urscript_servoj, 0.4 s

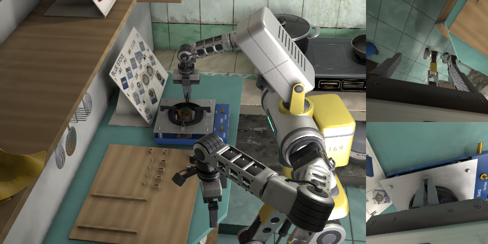R joints 45 96 -63 84 -84 72 90, 312 -599 109, 0 0 -100, -98 21 0, 5. L joints 146 59 -125 121 -60 90 -127, 340 250 321, 0 0 -100, 0 -100 0, 110. Torso joints 413. Base. Camera 467 1188 1338, -6 -79 -61, -99 11 -5
servoj([0.7864, 1.6738, -1.1066, 1.4585, -1.4627, 1.2635, 1.5732]) # right
rq_move(243) # right
servoj([2.5463, 1.0323, -2.1842, 2.1071, -1.0510, 1.5753, -2.2146]) # left
rq_move(0) # left
set_torso([0.413])
set_base([0.000, 0.000, 0.0000])

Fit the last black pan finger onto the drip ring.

servoj([0.7881, 1.6759, -1.1031, 1.4598, -1.4626, 1.2688, 1.5732]) # right
rq_move(208) # right
